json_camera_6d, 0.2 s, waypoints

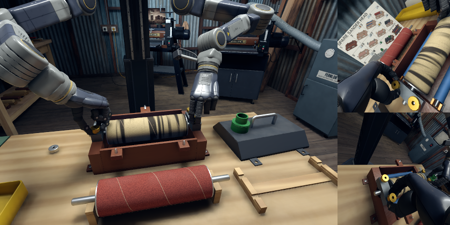R -210 43 501, 0 87 49, 60 -39 70, 18, tips 15 30 124, 24 62 126, 5 63 125, -10 43 56, -22 42 51. L 86 15 550, 0 88 48, 27 -46 84, 18, tips 15 -30 124, 24 -63 125, 6 -63 125, -10 -43 56, -22 -42 51. Base. Camera 397, 0 -88 -48
{"right": {"position": [-0.210, 0.043, 0.501], "rotation": [-0.796, -0.294, 0.528, 0.605, -0.387, 0.696], "gripper": 0.018, "thumb": [0.015, 0.030, 0.124], "index": [0.024, 0.062, 0.126], "middle": [0.005, 0.063, 0.125], "ring": [-0.010, 0.043, 0.056], "little": [-0.022, 0.042, 0.051]}, "left": {"position": [0.086, 0.015, 0.550], "rotation": [-0.963, -0.133, 0.236, 0.271, -0.464, 0.843], "gripper": 0.018, "thumb": [0.015, -0.030, 0.124], "index": [0.024, -0.063, 0.125], "middle": [0.006, -0.063, 0.125], "ring": [-0.010, -0.043, 0.056], "little": [-0.022, -0.042, 0.051]}, "base": [0.000, 0.000, 0.000]}

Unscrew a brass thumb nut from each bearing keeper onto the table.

{"right": {"position": [-0.209, 0.043, 0.501], "rotation": [-0.966, -0.128, 0.224, 0.258, -0.466, 0.846], "gripper": 0.003, "thumb": [0.015, 0.045, 0.119], "index": [0.022, 0.053, 0.123], "middle": [0.006, 0.056, 0.122], "ring": [-0.010, 0.044, 0.056], "little": [-0.022, 0.041, 0.051]}, "left": {"position": [0.085, 0.015, 0.550], "rotation": [-0.993, 0.055, -0.105, -0.119, -0.480, 0.869], "gripper": 0.003, "thumb": [0.018, -0.045, 0.120], "index": [0.023, -0.057, 0.124], "middle": [0.005, -0.055, 0.122], "ring": [-0.010, -0.044, 0.055], "little": [-0.022, -0.042, 0.051]}, "base": [0.000, 0.000, 0.000]}
